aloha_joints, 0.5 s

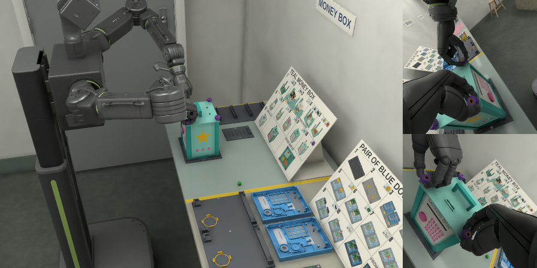R joints 110 40 -116 137 52 -67 92, 413 -73 186, -1 0 -100, 96 28 -1, 13, tips 12 27 104, 20 53 105, 5 52 105, -8 33 51, -18 33 46. L joints 111 46 -119 122 102 -36 -12, 413 67 188, 0 2 -100, -19 98 2, 13, tips 14 -26 104, 20 -52 105, 5 -52 105, -8 -33 50, -18 -33 45. Torso joints 732. Base. Camera 198 -1426 1092, 16 80 -58, 98 -21 -2
[1.937, 0.807, -2.075, 2.137, 1.783, -0.624, -0.206, 0.16, 0.014, -0.026, 0.104, 0.020, -0.052, 0.105, 0.005, -0.052, 0.105, -0.008, -0.033, 0.050, -0.018, -0.033, 0.045, 1.914, 0.699, -2.020, 2.395, 0.907, -1.169, 1.610, 0.16, 0.012, 0.027, 0.104, 0.020, 0.053, 0.105, 0.005, 0.052, 0.105, -0.008, 0.033, 0.051, -0.018, 0.033, 0.046, 0.732, 0.000, 0.000, 0.000]

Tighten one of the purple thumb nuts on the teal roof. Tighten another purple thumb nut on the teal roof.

[1.786, 0.775, -1.903, 1.965, 2.141, -0.875, -0.884, 0.00, 0.013, -0.041, 0.099, 0.019, -0.043, 0.103, 0.005, -0.044, 0.102, -0.008, -0.034, 0.048, -0.018, -0.035, 0.043, 2.041, 0.485, -2.111, 2.362, 1.036, -1.338, 2.100, 0.01, 0.015, 0.039, 0.100, 0.019, 0.046, 0.103, 0.005, 0.047, 0.102, -0.008, 0.034, 0.049, -0.018, 0.035, 0.043, 0.731, 0.000, 0.000, 0.000]
